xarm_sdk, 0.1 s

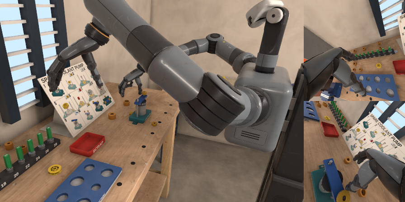R 654 -103 133, -1 1 -100, 72 70 0, 81, tips 13 0 124, 28 97 125, 6 97 125, -13 40 66. L 516 417 371, 0 0 -100, -79 -61 0, 96, tips 17 13 122, 29 -106 123, 6 -107 125, -18 -107 121. Base. Camera 73 859 588, 39 -83 -41, -89 -45 5
right.set_servo_cartesian([654.2, -102.9, 132.6, -180.0, -0.5, 134.3])
right.set_gripper_position(718)
right.move_thumb(13.1, -0.4, 123.7)
right.move_index(28.2, 97.0, 124.6)
right.move_middle(5.6, 97.4, 124.6)
right.move_ring(-13.1, 40.2, 66.5)
left.set_servo_cartesian([516.4, 417.4, 371.0, 179.7, -0.1, -52.1])
left.set_gripper_position(850)
left.move_thumb(16.9, 12.6, 122.0)
left.move_index(29.1, -106.0, 123.5)
left.move_middle(5.6, -106.9, 124.6)
left.move_ring(-18.0, -107.0, 121.0)
base.move(0.0, 0.0, 0.0)

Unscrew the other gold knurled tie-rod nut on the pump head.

right.set_servo_cartesian([633.7, -99.0, 132.4, -180.1, -0.4, 134.0])
right.set_gripper_position(731)
right.move_thumb(18.1, -2.4, 123.7)
right.move_index(28.4, 97.4, 124.5)
right.move_middle(5.6, 97.6, 124.6)
right.move_ring(-13.1, 40.2, 66.6)
left.set_servo_cartesian([514.1, 416.8, 372.1, 179.8, -0.2, -52.1])
base.move(-0.1, 0.0, 0.0)
